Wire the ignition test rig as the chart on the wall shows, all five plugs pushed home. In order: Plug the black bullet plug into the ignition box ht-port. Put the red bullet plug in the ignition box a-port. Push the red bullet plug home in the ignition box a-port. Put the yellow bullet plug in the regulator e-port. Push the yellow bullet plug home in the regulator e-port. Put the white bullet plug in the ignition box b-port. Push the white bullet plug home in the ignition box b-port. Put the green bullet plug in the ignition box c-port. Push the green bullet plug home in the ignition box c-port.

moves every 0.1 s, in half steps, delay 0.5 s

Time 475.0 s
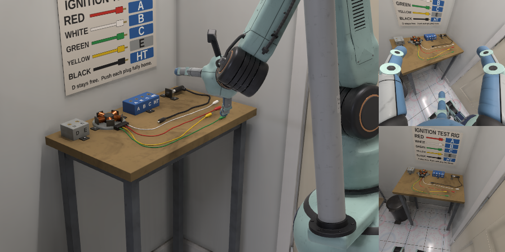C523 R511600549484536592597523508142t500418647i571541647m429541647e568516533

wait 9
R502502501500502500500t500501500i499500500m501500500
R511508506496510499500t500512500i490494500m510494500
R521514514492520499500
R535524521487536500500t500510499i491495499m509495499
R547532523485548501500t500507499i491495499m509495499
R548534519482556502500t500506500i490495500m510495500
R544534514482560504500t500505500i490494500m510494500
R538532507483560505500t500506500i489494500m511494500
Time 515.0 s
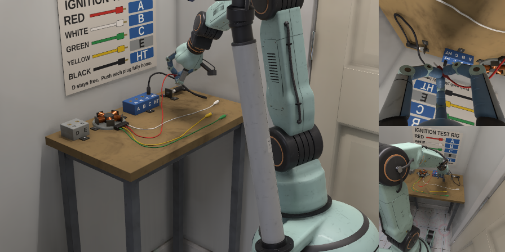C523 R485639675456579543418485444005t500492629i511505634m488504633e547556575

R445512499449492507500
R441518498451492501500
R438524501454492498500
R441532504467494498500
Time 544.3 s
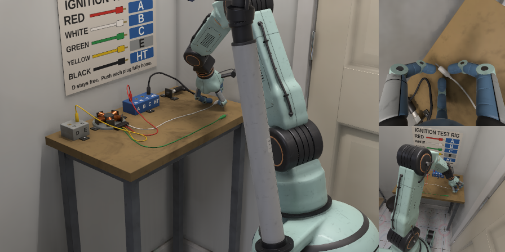C523 R523669695529583548458556428026t500479633i519511633m482511633e534567601

Rm500502501
hold
Ri499502501
Ri499503501m500503502
Rt500505500i495499500m504500501
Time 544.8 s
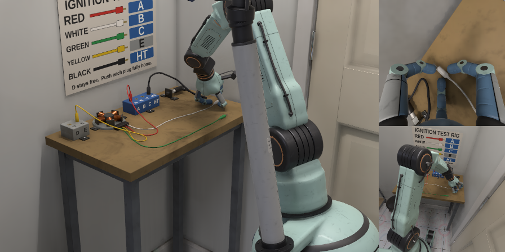C523 R523669695528583548458556428025t500479633i518509632m482509632e534567601

R502508501m504499500
R502510501t500505500i495498500m505498500
Rt500504500i496498500m505499500
Rt500504500i496499500m505499500
Rt500504500i495499500m505499500
Rt500499500m505499501
Rt500499500i496499500m500502500
Rt500502499i498500499m503500499
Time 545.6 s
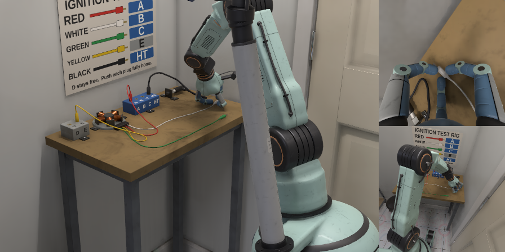C523 R523670695528583548458556428016t500484633i514507632m485507632e534567601

Rt500504498i495499497m505500497
hold
Rm505499497
hold
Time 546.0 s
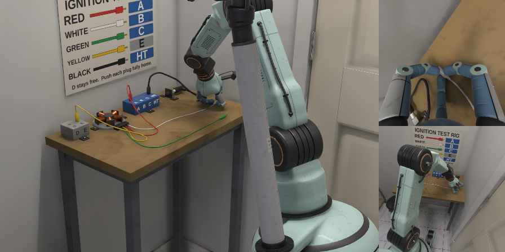C523 R523670695528583548458556428010t500486633i511505633m488505633e534567601

R500504500i494498496m507499496
R500494500t500503499i492497494m509498494
R497478497i491497494
R495456492502500501500i491497493m509497494
R490440488504500506500
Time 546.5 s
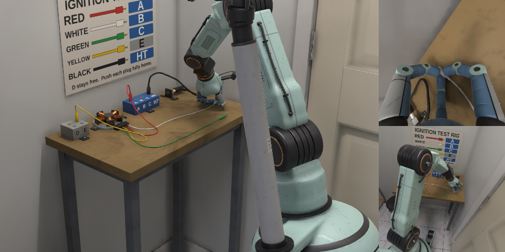C523 R523670695528583548458556428008t500488631i511505633m488505633e534567601

R476434483510500519500i490497493m510497493
R465434479518502532500
R459446479520502539500i490498493
R456458480516502544500m510498493
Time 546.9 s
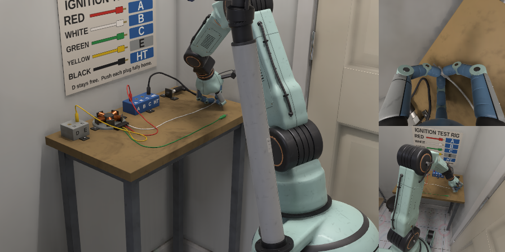C523 R523667694529583548458556428007t500490631i511505633m488505632e535565598

R457468482507500545500t500501500
R461472484501500543500
R462476486496500539500
R468482488493500536500
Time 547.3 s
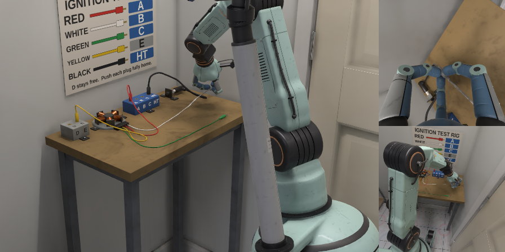C523 R518654691517582555450555433007t500490630i511505633m488505632e540561589

R469486491490498533500
R467486490486498531500t500500501
R461486490479500533500i490499493m511499493
R455486490474500537500
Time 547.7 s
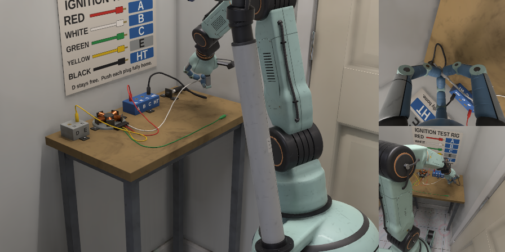C523 R508646687492579561433541438007t500490630i511505632m488505632e545557579

R450488490470498536500
R450490490467498533500
R448492492461498531500
R447496493457500525500
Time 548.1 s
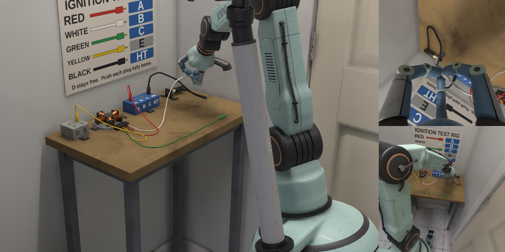C523 R499642685469579553425515435007t500490631i511505632m488505632e546557577

R447500493453500519500i489499493
R447504493450498514500t500499501
R447508493452498508500
R444512495452500504500
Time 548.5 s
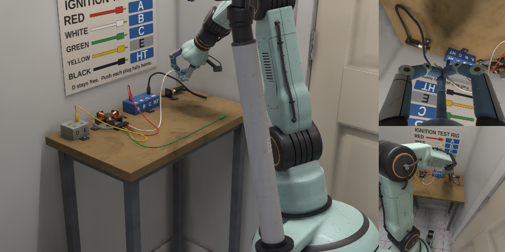C523 R488639682449579535426480436007t500490631i511505633m488505632e544559584

R439518497452500497500
R436524500455498496500
R440532506469498497500
R446538508483500500500
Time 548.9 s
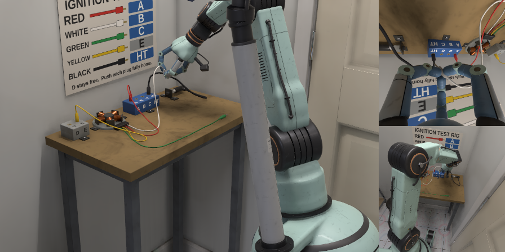C523 R477639680440579511430453446007t500490631i511505633m488505632e540563595

R459532506491500501500
R473522505
R488512504i489499492
hold
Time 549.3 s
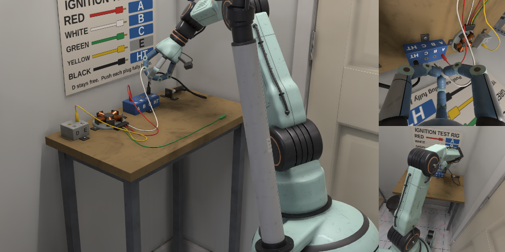C523 R462643679441578480429438467008t500489631i511506632m489506632e531576615

R500500500m511498492
hold
hold
R500508500
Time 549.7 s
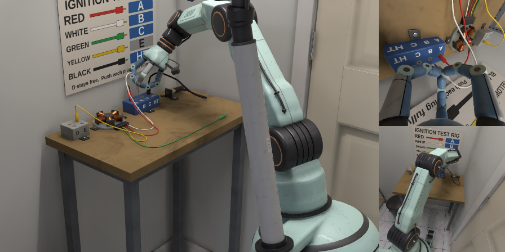C523 R455649680441577475429436471008t500489631i511506633m489506632e527581619

R500518500
R500522500
R499520502
R496514501
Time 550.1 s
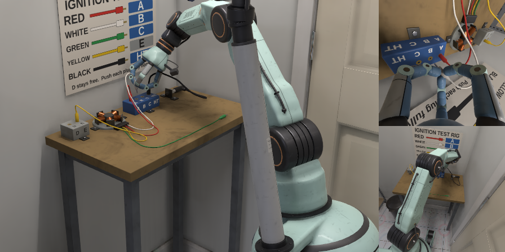C523 R454650680441577475429436471008t500489631i511506632m488506632e527581619

R493508502
R493506502
R495506502
R497506501i489498493
